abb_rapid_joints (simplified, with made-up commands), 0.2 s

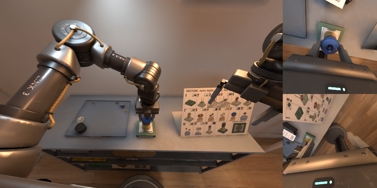R joints 150 41 -113 133 -74 44 -141, 359 -267 340, 0 0 -100, -64 -77 0, 110. L joints 112 0 -110 109 -64 15 23, 432 12 131, 0 1 -100, 9 -100 -1, 57. Torso joints 687. Base. Camera 132 9 589, 73 8 -67, 11 -99 0
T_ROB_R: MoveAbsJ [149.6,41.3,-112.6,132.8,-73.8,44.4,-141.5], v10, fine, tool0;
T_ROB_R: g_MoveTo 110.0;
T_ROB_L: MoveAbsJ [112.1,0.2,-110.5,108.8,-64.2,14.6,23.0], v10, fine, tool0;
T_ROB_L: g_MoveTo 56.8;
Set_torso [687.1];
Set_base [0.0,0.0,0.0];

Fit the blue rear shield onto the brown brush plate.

T_ROB_R: MoveAbsJ [149.5,41.2,-112.7,132.7,-73.9,44.4,-141.7], v10, fine, tool0;
T_ROB_L: MoveAbsJ [111.3,0.1,-110.9,108.7,-63.8,13.7,22.8], v40, fine, tool0;
T_ROB_L: g_MoveTo 46.8;
